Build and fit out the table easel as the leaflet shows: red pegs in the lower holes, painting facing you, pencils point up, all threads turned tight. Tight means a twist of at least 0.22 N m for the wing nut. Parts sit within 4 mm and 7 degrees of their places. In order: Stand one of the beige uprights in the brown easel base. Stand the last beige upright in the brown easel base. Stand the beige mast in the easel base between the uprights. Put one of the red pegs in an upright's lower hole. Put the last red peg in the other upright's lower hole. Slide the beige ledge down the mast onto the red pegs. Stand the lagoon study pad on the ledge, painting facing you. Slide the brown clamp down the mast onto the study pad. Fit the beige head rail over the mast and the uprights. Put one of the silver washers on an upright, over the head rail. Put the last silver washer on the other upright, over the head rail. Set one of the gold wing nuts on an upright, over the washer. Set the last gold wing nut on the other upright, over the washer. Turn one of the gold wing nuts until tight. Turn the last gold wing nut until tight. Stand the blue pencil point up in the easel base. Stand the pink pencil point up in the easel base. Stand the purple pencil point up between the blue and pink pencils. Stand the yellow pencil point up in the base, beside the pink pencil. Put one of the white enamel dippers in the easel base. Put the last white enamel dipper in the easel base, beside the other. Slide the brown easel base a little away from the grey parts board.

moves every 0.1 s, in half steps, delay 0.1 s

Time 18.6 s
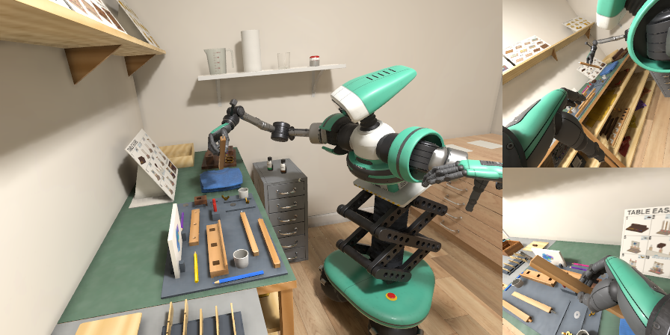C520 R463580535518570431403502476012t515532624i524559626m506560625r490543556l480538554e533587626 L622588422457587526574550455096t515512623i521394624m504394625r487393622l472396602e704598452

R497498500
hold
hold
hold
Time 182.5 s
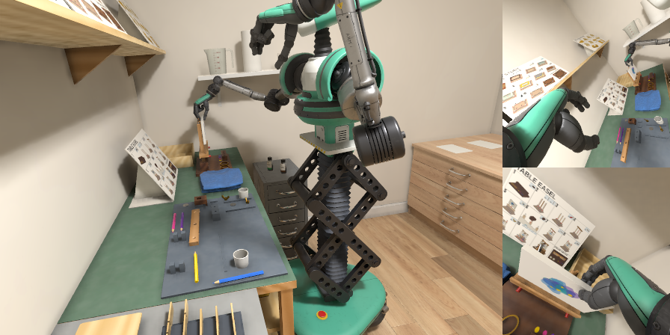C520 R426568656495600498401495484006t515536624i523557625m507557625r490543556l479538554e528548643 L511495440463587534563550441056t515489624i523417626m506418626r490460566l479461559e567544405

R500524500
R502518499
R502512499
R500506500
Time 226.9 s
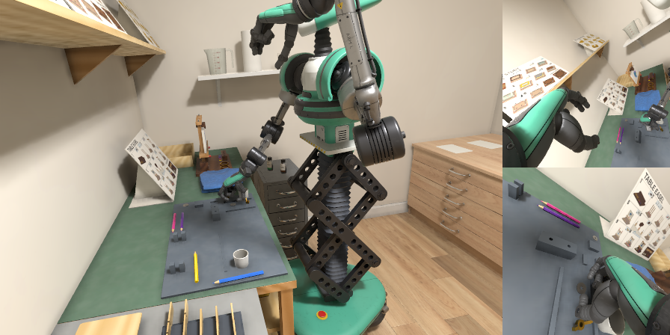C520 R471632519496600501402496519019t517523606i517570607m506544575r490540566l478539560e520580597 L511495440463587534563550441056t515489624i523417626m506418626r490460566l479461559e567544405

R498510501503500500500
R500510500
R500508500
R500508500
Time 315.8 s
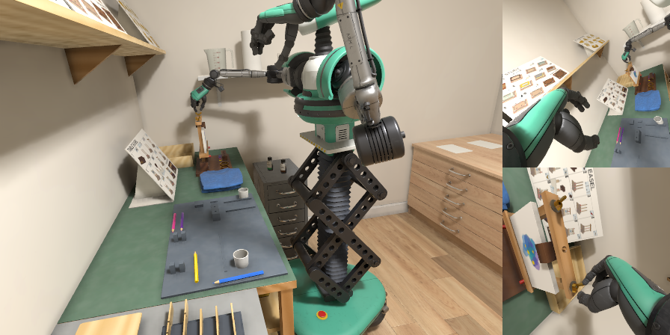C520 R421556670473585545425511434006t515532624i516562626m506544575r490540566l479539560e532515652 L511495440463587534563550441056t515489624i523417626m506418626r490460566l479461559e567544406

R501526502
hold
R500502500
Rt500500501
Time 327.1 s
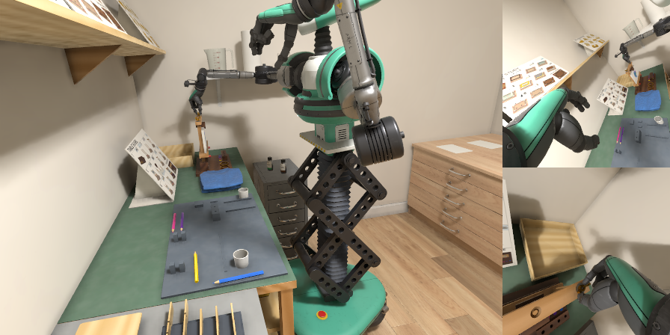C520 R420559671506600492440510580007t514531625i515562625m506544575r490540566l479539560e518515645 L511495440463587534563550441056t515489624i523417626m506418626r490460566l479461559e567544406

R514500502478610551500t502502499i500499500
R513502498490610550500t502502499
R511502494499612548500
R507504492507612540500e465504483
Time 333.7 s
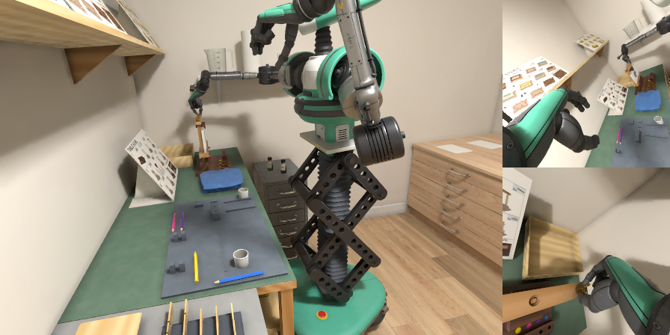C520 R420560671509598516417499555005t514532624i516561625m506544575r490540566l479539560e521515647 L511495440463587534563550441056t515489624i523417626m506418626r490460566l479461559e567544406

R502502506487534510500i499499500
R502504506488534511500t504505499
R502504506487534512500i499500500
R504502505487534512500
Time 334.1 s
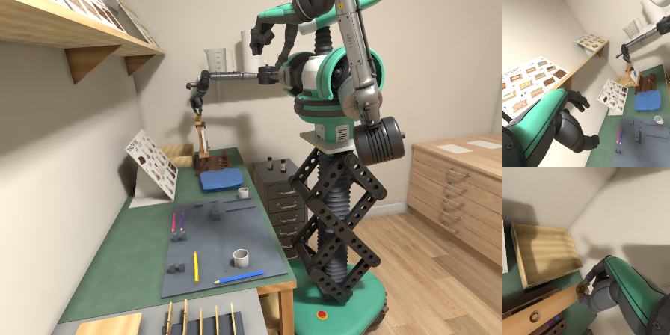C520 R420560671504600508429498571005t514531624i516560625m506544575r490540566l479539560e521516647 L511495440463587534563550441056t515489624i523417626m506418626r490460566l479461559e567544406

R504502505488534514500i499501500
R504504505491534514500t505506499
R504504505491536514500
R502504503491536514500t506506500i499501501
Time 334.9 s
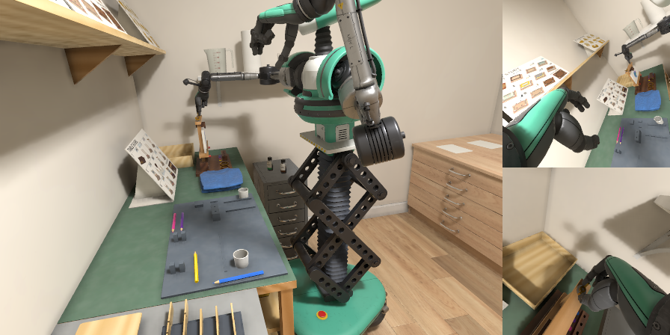C520 R420560671483599497469498595006t513531625i515562626m506544575r490540566l479539560e522516648 L511495440463587534563550441056t515489624i523417626m506418626r490460566l479461559e567544406

R504504502496536515500t509506499
R504504502496536515500i499501500
R503506500498536514500t510507498
R503506500500530513500
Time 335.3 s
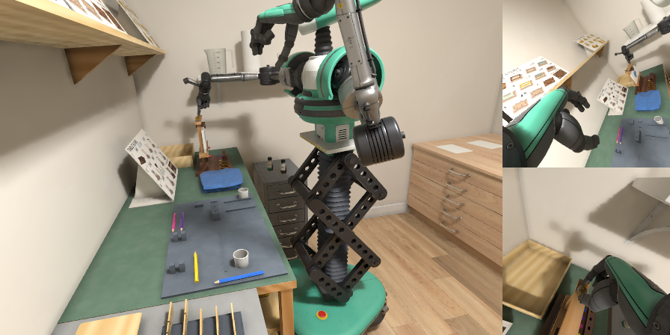C520 R420560671471596501495498600006t513531625i516562626m506544575r490540566l479539560e522517648 L511495440463587534563550441056t515489624i523417626m506418626r490460566l479461559e567544406

R503504500500524510500
R502504503499516506500t511507498
hold
Rt511507498
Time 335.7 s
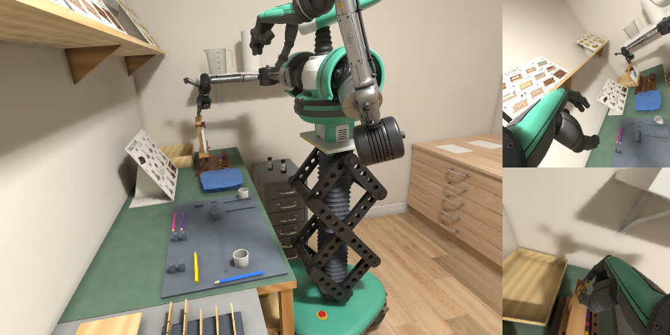C520 R421560672467594504506497600008t514531624i515564626m506544575r490540566l479539560e521517647 L511495440463587534563550441056t515489624i523417626m506418626r490460566l479461559e567544406

Rt511508498i499498499
hold
R498502501499498498500t511506498i498500498
R497500502499476488500
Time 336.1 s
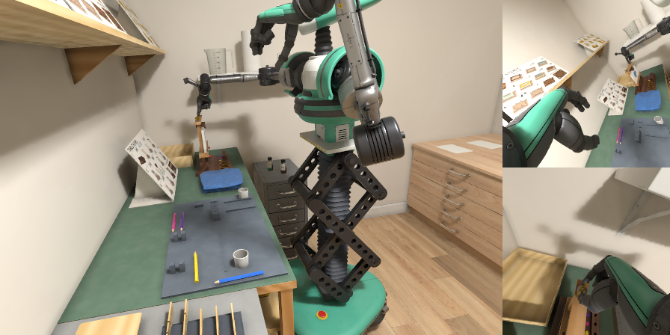C520 R421561671467594504505498600008t514531624i515564625m506544575r490540566l479539560e521517647 L511495440463587534563550441056t515489624i523417626m506418626r490460566l479461559e567544406

R494498502498452474500t511505498i499499499
R492494503489436466500e490490497
R490488503484432465500t501503500i500499500m500500499e476484491
R491474502490446473500t496505499i501495499m500500497r500500498l500500498
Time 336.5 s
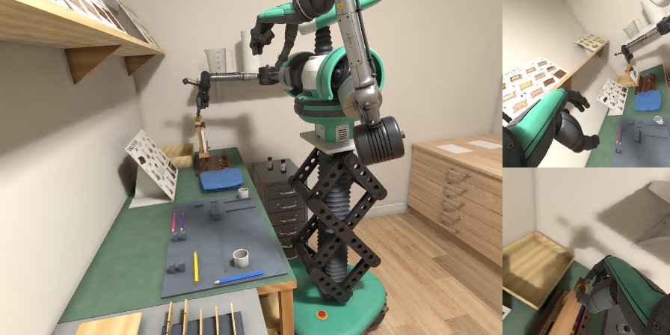C520 R420561672485599491472504596007t521532623i515565625m506544575r490540566l479539560e521516647 L511495440463587534563550441056t515489624i523417626m506418626r490460566l479461559e567544406

R494468499498464481500t495509498i502491498r500500497
R499474498503482490500t497495501i500501501m500500501r500500501l500500501
R499484498502490496500t499493502l500500501
R500478500502494499500
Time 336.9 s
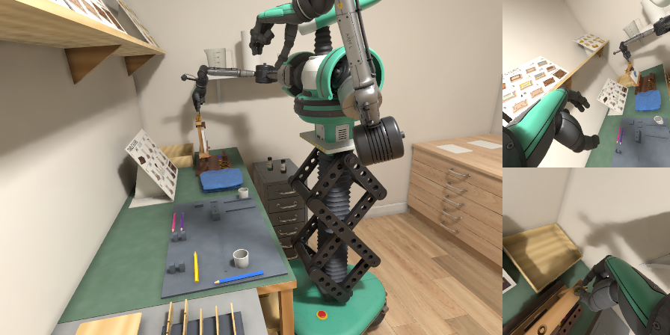C520 R420555671500599488451511587006t515532624i516562625m506544574r490540565l478539559e517514645 L511495440463587534563550441056t515489624i523417626m506418626r490460566l479461559e567544406

R500468500502496499500
R501474502
hold
hold
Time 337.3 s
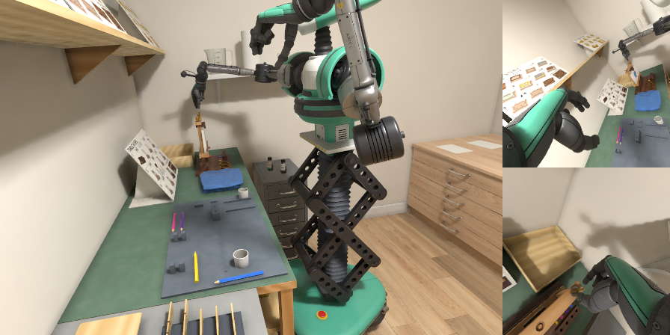C520 R420551671501599488450511586009t515530625i516564625m506544574r490540566l478540559e517513645 L511495440463587534563550441056t515489624i523417626m506418626r490460566l479461559e567544406

R500500500
hold
R500498500500496500500t500504499i500497499
R499498498502490499500t500509498i500493498m500500498r500500498l501500499
R499496496503480500500t500503499i500498499m499500500r499500500l501500500
R500494493504472502500t500504499i500497499m500500499r500500499
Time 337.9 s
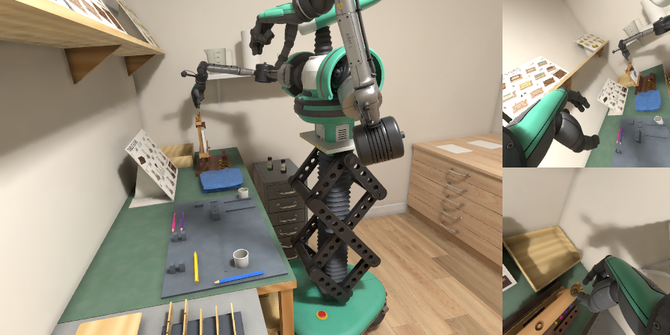C520 R420551671502599489446510584001t515535624i516559624m506544573r490540565l479540559e517513645 L511495440463587534563550441056t515489624i523417626m506418626r490460566l479461559e567544406

R498494487506462501500t501506498i501494498m500500497r500500497l500500497
R495494476508452501500t501508498i501493498l500500497
R493498468510444500500m500500497r500500497
R494500462511442502500t499491503i499507503m500500502r500500502l500499503
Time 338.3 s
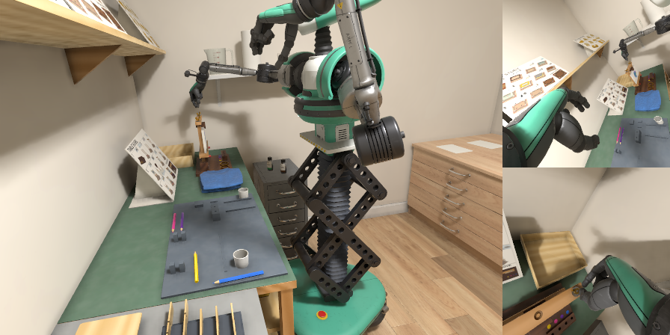C520 R419550668504600494424506565000t516541622i517554622m506544571r490540563l479540556e521514647 L511495440463587534563550441056t515489624i523417626m506418626r490460566l479461559e567544406

R495500456510444503500r500501503l500499503
R497502452510444503500t499492502r500501503l500500502
R497502452510444503500m500500502r500500502l500500501
R500504453510444503500
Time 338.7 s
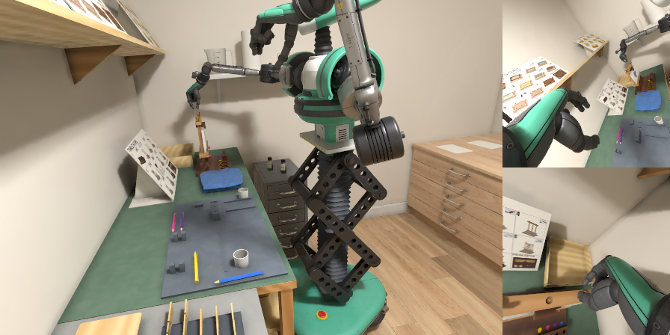C520 R418550661503600502407502535005t515533625i516561625m506544573r490540565l479539559e524514648 L511495440463587534563550441056t515489624i523417626m506418626r490460566l479461559e567544406

R500504453510444503500
R501502454510442503500
R502500456508442504500
R505502459508442504500
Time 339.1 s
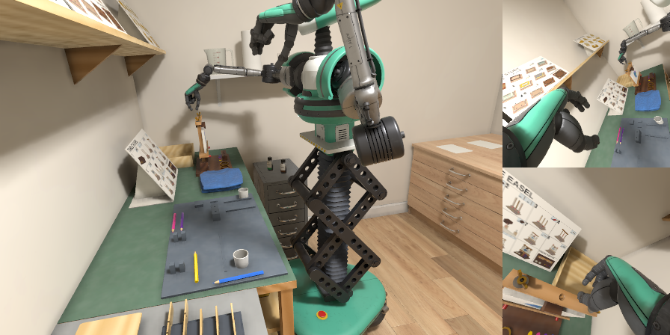C520 R418551652499599510400499496005t515532624i516561626m506544574r490540566l478539559e526515649 L511495440463587534563550441056t515489624i523417626m506418626r490460566l479461559e567544406

R507502462507444502500
R507500462507444502500
R508500464505442504500
R508500467505442504500
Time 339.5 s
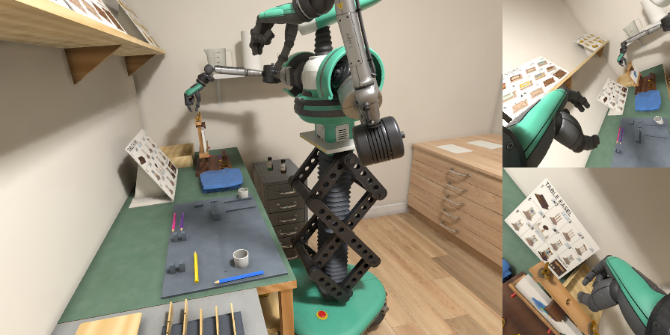C520 R419551643491599514412499453005t515532624i516561626m506544574r490540566l478539559e526515650 L511495440463587534563550441056t515489624i523417626m506418626r490460566l479461559e567544406

R509500468505442504500
R509498468507442502500
R510498473506442501500
R511498474506444501500e474494492
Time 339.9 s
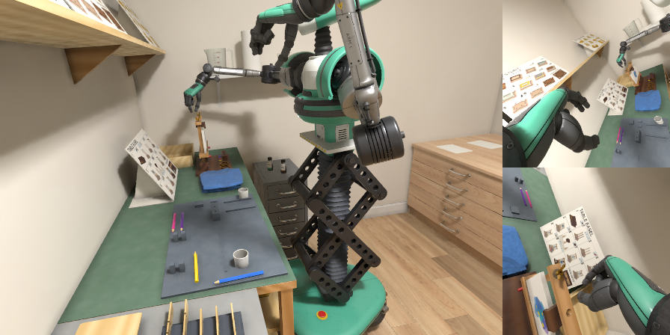C520 R421551637484598513434499425005t515532624i516561626m506544574r490540566l478539559e524515649 L511495440463587534563550441056t515489624i523417626m506418626r490460566l479461559e567544406

R511498474506444501500
R512498476506442501500
R513500478507442500500
R513500480507442500500
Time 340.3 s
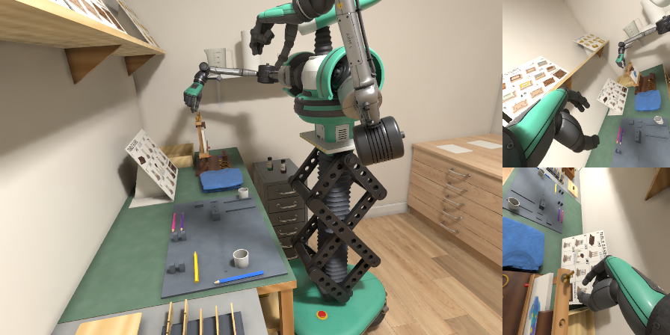C520 R423551632479597510468502405005t515532624i516561626m506544574r490540566l478539559e519514646 L511495440463587534563550441056t515489624i523417626m506418626r490460566l479461559e567544406

R512500483507444500500
R511500484506448498500
R512502486506454498500
R509504488506462498500
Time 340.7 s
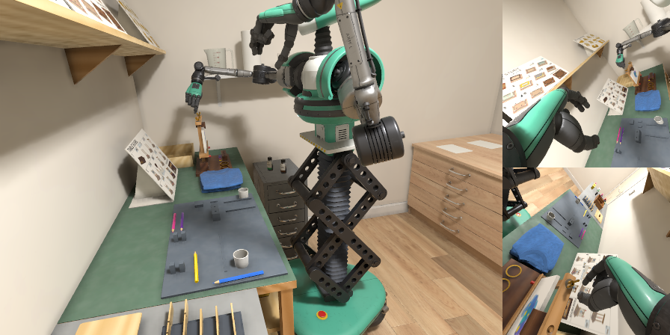C520 R425551627476597504511507401005t515532624i516561626m506544574r490540566l478539559e511514641 L511495440463587534563550441056t515489624i523417626m506418626r490460566l479461559e567544406

R507508492504470499500
R505510496503480498500
R504510499502488499500
hold
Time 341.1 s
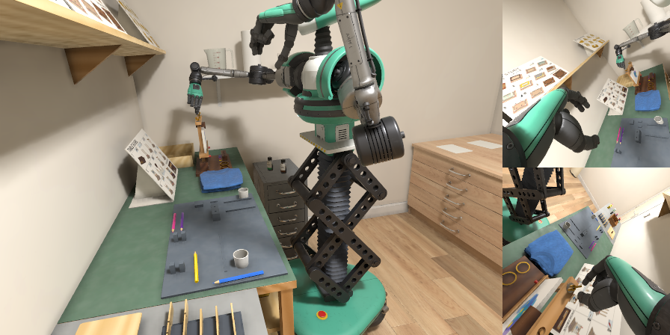C520 R427552626476597502529510405005t515532624i516561626m506544574r490540566l478539559e508515639 L511495440463587534563550441056t515489624i523417626m506418626r490460566l479461559e567544406

R502502499
hold
hold
hold
R501508502502502499500
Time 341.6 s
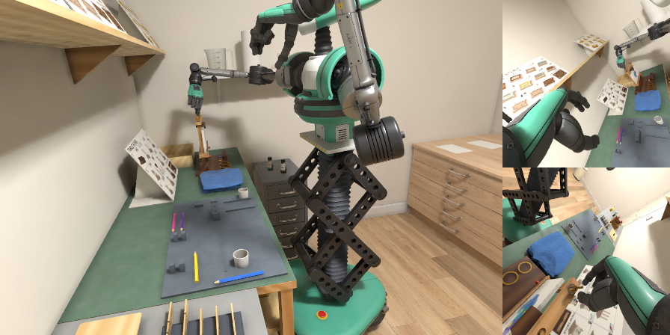C520 R427553626476597502530510405005t515532624i516561626m506544574r490540566l478539559e508515639 L511495440463587534563550441056t515489624i523417626m506418626r490460566l479461559e567544406

R502516503504502499500
R502526503503500500500
R501528502500504500500
R500520497500540500500e534498525
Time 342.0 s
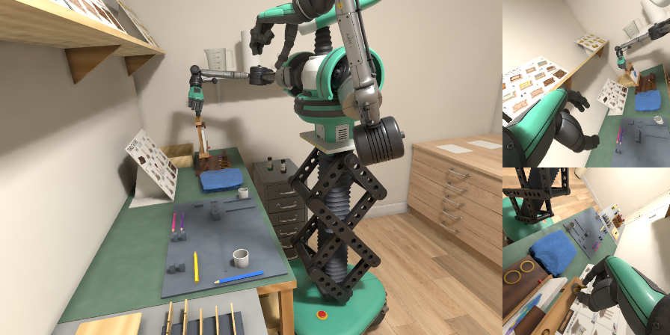C520 R427557626476597504529511405005t515532624i516561626m506544574r490540566l478539559e509516640 L511495440463587534563550441056t515489624i523417626m506418626r490460566l479461559e567544406

R499508496502582499500
R499498496500606497500
R498496497496612495500
R496496498494612492500
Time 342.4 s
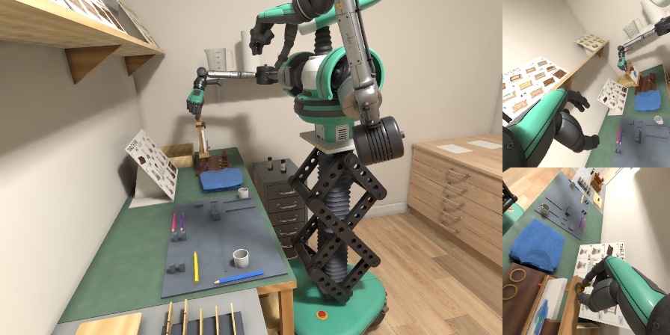C520 R427559626486597518467512406006t514531625i516562626m506544574r490540566l478539559e521515647 L511495440463587534563550441056t515489624i523417626m506418626r490460566l479461559e567544406

R494498499489612488500
R493498500486612488500t502501500i499500500
R494498502482612489500
R496498505480612493500
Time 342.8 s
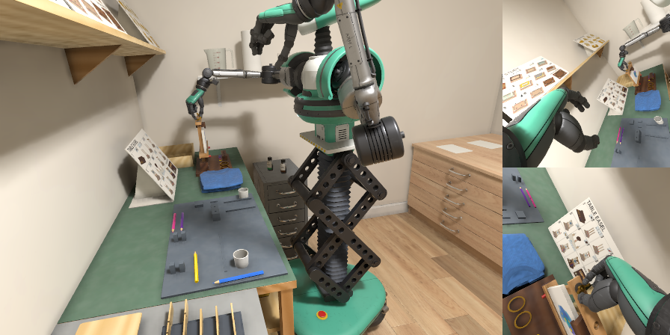C520 R427559626507599512411512455007t514531625i515562626m506544574r490540566l478539559e526515649 L511495440463587534563550441056t515489624i523417626m506418626r490460566l479461559e567544406

R498498507478608497500t503501499i500500499
R500500500503492500500
Ri500499499
R500500497508458501500t501501500
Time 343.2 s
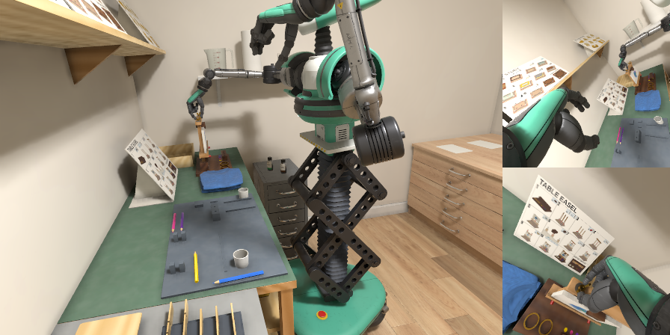C520 R427559626510599507405512471006t516532624i515562625m506544574r490540566l478539559e526515649 L511495440463587534563550441056t515489624i523417626m506418626r490460566l479461559e567544406

Rt499500501i500500501
hold
R500498500498498501500
R502500499500478513500t499500500
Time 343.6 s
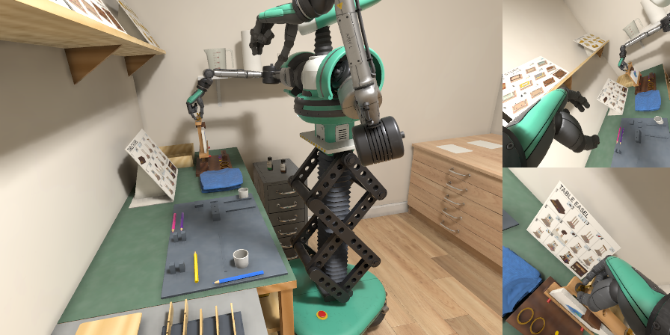C520 R427559626509599508406511468006t516532625i515562626m506544574r490540566l478539559e526515650 L511495440463587534563550441056t515489624i523417626m506418626r490460566l479461559e567544406

R503502498499452526500
R504500499506438518500
R503492498517438500500
R499482496520448493500
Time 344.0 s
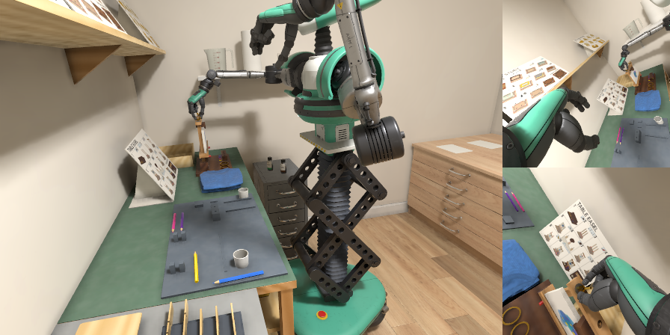C520 R427558626497599513423506437006t515532625i515562626m506544574r490540566l478539559e528516650 L511495440463587534563550441056t515489624i523417626m506418626r490460566l479461559e567544406

R499472496512460496500
R502476499507450502500
R507484502506426508500
R507492502506408511500
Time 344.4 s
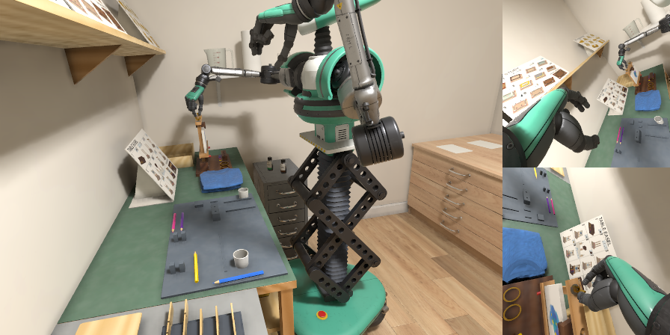C520 R427554626490598518452511413006t515532625i515562626m506544574r490540566l478539559e523516648 L511495440463587534563550441056t515489624i523417626m506418626r490460566l479461559e567544406

R505496504503402510500e454500479
R502498503502400506500
R501498504501402502500
R500498500500432500500
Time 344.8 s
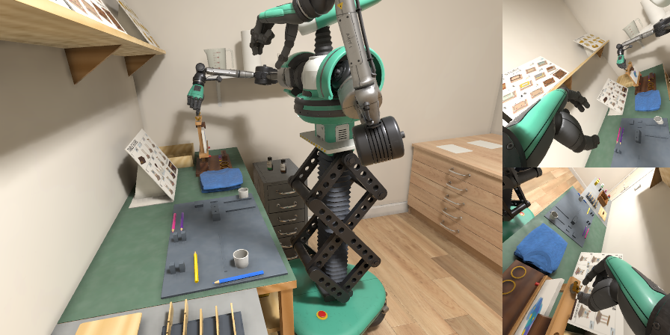C520 R428553626476597508509511401006t515532625i515562626m506544574r490540566l478539559e516516644 L511495440463587534563550441056t515489624i523417626m506418626r490460566l479461559e567544406

R500500500500468497500
hold
R501500502502500499500
hold
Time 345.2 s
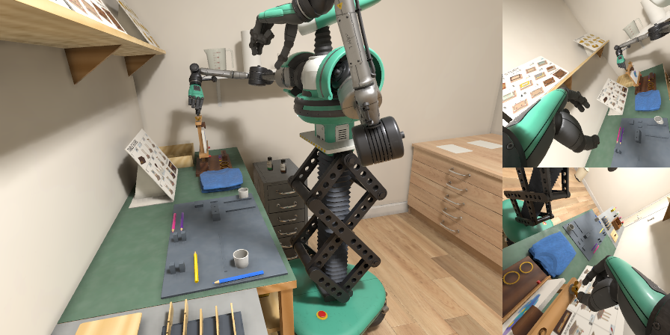C520 R427553626476597503531510406006t515532625i515562626m506544574r490540566l478539559e508516639 L511495440463587534563550441056t515489624i523417626m506418626r490460566l479461559e567544406

R500500500
R500502500500508500500
R501506502501526502500
R501512502501534502500
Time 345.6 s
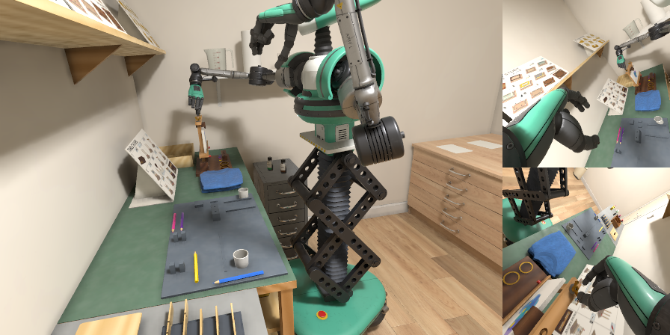C520 R427554626476597505524511404006t515532625i515562626m506544574r490540566l478539559e510516641 L511495440463587534563550441056t515489624i523417626m506418626r490460566l479461559e567544406

R502522503501524502500
R500526500500526500500
R497518500499562498500
R495506496498598494500
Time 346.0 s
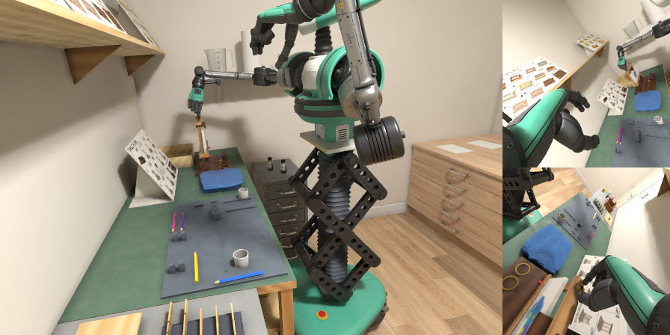C520 R427558627479597512498512401006t515532625i515562626m506544574r490540566l478539559e517517645 L511495440463587534563550441056t515489624i523417626m506418626r490460566l479461559e567544406

R498498497496616491500
R496498498492618489500
R496498501486620488500
R492498503482620489500
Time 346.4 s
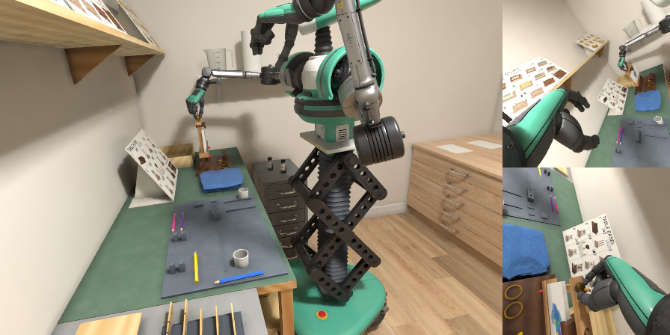C520 R427558627497598518434511425006t515532625i515562626m506544574r490540566l478539559e524516649 L511495440463587534563550441056t515489624i523417626m506418626r490460566l479461559e567544406

R494498505478620491500
R496500505475618494500
R500500507473620498500
R503500508474620505500
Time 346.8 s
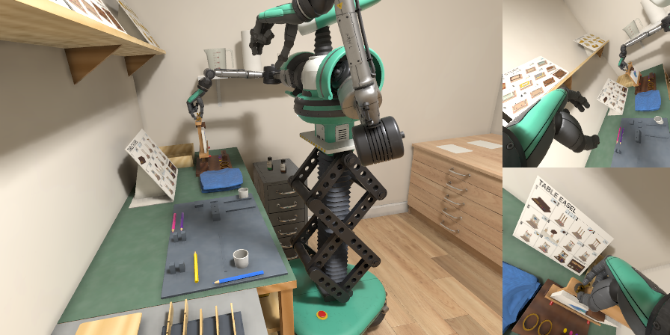C520 R427558627510599495401510506006t514532625i516562626m506544574r490540566l478539559e528516650 L511495440463587534563550441056t515489624i523417626m506418626r490460566l479461559e567544406

R505500506479620508500
R505500504483620510500
R507500502488620511500e473498490 Le500498500
R506502501493620510500t501501499i499500499
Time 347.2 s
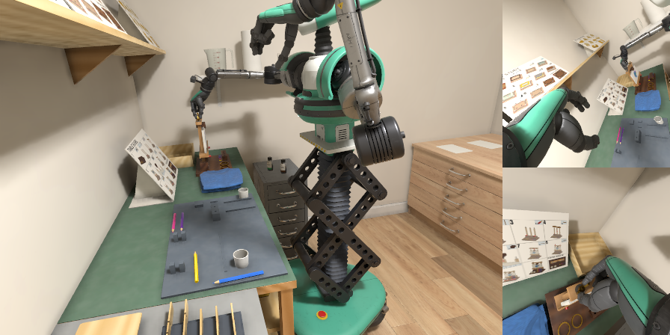C520 R427558627494598481429509570007t514531625i516562626m506544574r490540566l478539559e528516650 L511495440463587534563550441056t515489624i523417626m506418626r490460566l479461559e567544406

R504500499498620507500
R503500498498586501500t502501499
R499496498499504498500
R498494501500430497500t501505499i500496499m500500499r500500499
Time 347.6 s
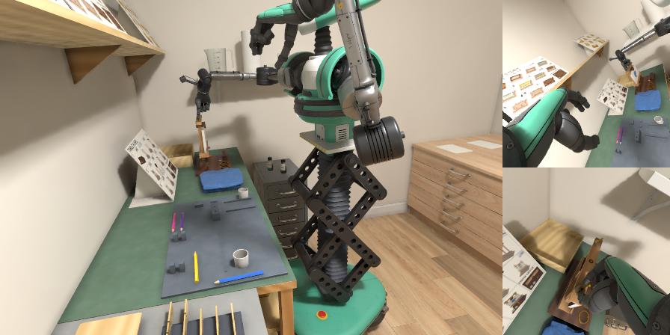C520 R427558627480597487482509598007t515531624i515562625m506544574r490540566l478539559e519516646 L511495440463587534563550441056t515489624i523417626m506418626r490460566l479461559e567544406

R500490503502394493500t501509498i501492498m500500497r500500497l501501498
R498488501504388492500t501510497i502490497l501501497
R494488499508386491500i501493498m500500497r500500497
R492490496514386492500t499493502i499507502m500500502r500500502l500500502
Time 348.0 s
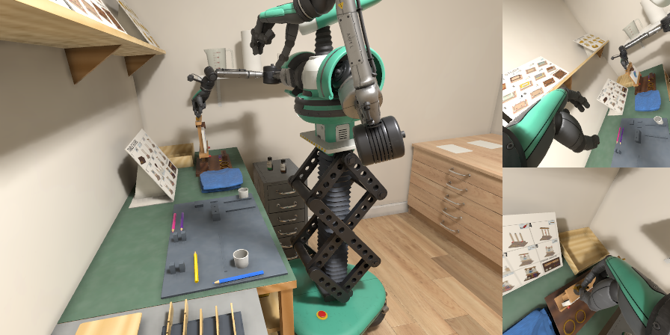C520 R427557627499598482421510561000t516540621i517553623m506544571r490540563l479540557e528515650 L512495440463587534563550441056t515489624i523417626m506418626r490460566l479461559e567544406

R491488494520386493500r500500502l500500502
R495490494521386494500
R500490493523388500500m500500501r500500501l500500501
R502492493524388505500
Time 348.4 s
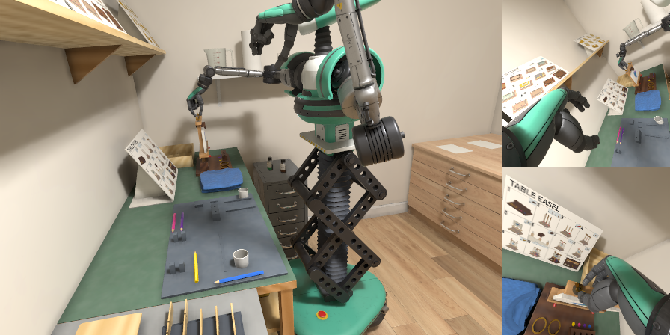C520 R427555627511599498401511498005t515532624i516561625m507544574r490540565l479540559e527515650 L511495440463587534563550441056t515489624i523417626m506418626r490460566l479461559e567544406

R504492495523388508500
R505496496520388510500e486496495
R505500496515388514500
R506500501511390514500
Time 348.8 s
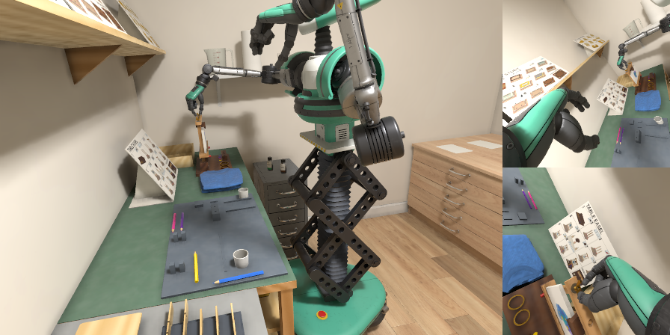C520 R427554626499598518429512430006t515532624i516561625m507544574r490540566l479539560e525515649 L511495440463587534563550441056t515489624i523417626m506418626r490460566l479461559e567544406

R507502502507388512500
R504500505503388510500e446502475
R501504504501388504500
R501510504501404502500
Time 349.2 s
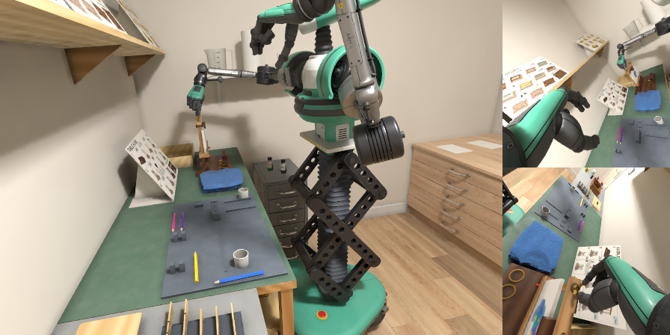C520 R428554627478597511497511401006t515532624i516561625m507544574r490540566l479539560e519516646 L511495440463587534563550441056t515489624i523417626m506418626r490460566l479461559e567544406

R500522500502444499500
R501528502502480499500
hold
hold
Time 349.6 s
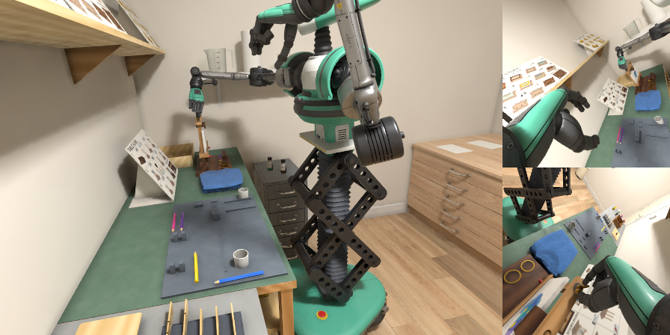C520 R427558627475597503531511406006t515532624i516561625m507544574r490540566l479539560e509517640 L511495440463587534563550441056t515489624i523417626m506418626r490460566l479461559e567544406

hold
hold
hold
R500500500
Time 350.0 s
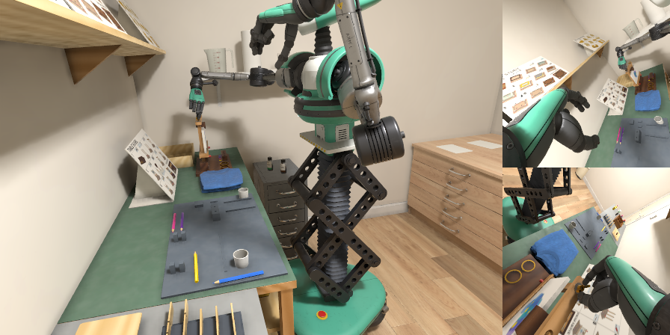C520 R427558627476597504531511406006t515532624i516561625m507544574r490540566l479539560e509517640 L511495440463587534563550441056t515489624i523417626m506418626r490460566l479461559e567544406

R502500499500516500500
R500500497500556500500
R499498496499592498500
R499498496498608494500
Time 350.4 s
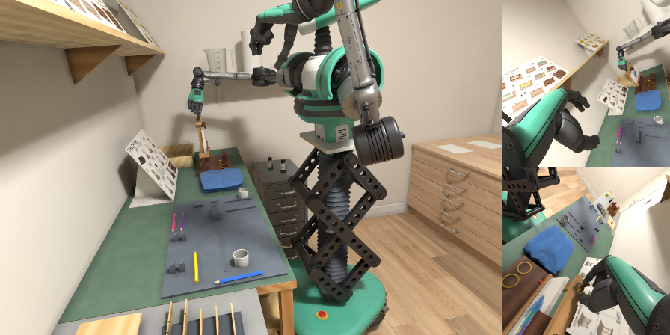C520 R427559627479597512498512401006t514531624i516562625m507544574r490540566l479539560e516517645 L511495440463587534563550441056t515489624i523417626m506418626r490460566l479461559e567544406

R496498495496612491500
R493498498492612489500t502501500
R493498500489612488500
R494498502484612489500t503501500
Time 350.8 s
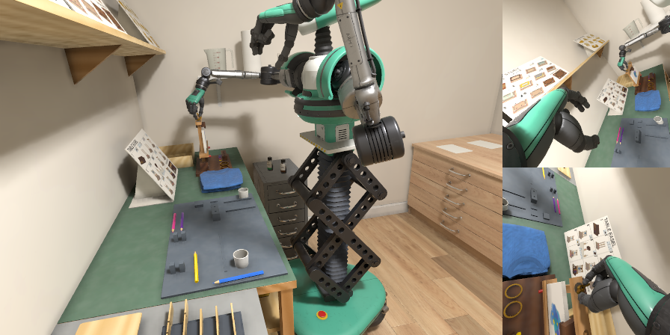C520 R427559627499599517430511429007t514531624i516562625m507544574r490540566l479539560e525516649 L511495440463587534563550441056t515489624i523417626m506418626r490460566l479461559e567544406

R495498504480612490500
R498498507477612492500
R499498506475612496500i499500500
R502500506476612501500t502502500i499500501
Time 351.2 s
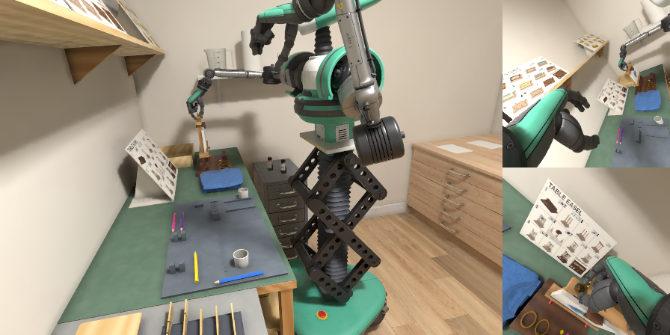C520 R427558627511599498401511497007t515531624i516562625m507544574r490540566l479539560e528516650 L511495440463587534563550441056t515489624i523417626m506418626r490460566l479461559e567544406

R504500505479612506500
R505502504482612509500
R505502504484612509500
R506502501489612508500e469498488 Le500500500
